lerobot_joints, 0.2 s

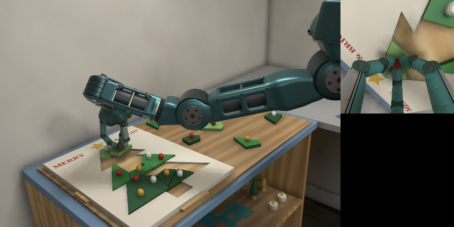R joints -40 68 41 -51 -107 -95, 598 299 60, 15 -8 -99, -49 86 -15, 10, tips 0 -14 152, 12 7 152, -12 7 152. Torso joints 483. Base. Camera -279 785 566, 72 -58 -39, -64 -76 -6
{"j1.pos": -40.1, "j2.pos": 68.2, "j3.pos": 41.3, "j4.pos": -51.3, "j5.pos": -106.8, "j6.pos": -95.0, "grip.pos": 7, "thumb_x.pos": 0.0, "thumb_y.pos": -13.8, "thumb_z.pos": 152.1, "index_x.pos": 11.5, "index_y.pos": 6.7, "index_z.pos": 152.4, "middle_x.pos": -11.6, "middle_y.pos": 6.7, "middle_z.pos": 152.5, "t1.pos": 483.2, "forward.pos": 0.0, "left.pos": 0.0, "turn_left.pos": 0.0}

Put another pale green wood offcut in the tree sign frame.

{"j1.pos": -40.1, "j2.pos": 67.8, "j3.pos": 40.8, "j4.pos": -51.1, "j5.pos": -106.2, "j6.pos": -94.3, "grip.pos": 0, "thumb_x.pos": 0.0, "thumb_y.pos": -1.8, "thumb_z.pos": 145.9, "index_x.pos": -4.8, "index_y.pos": -3.0, "index_z.pos": 142.1, "middle_x.pos": 4.7, "middle_y.pos": -2.9, "middle_z.pos": 142.2, "t1.pos": 483.2, "forward.pos": 0.0, "left.pos": 0.0, "turn_left.pos": 0.0}
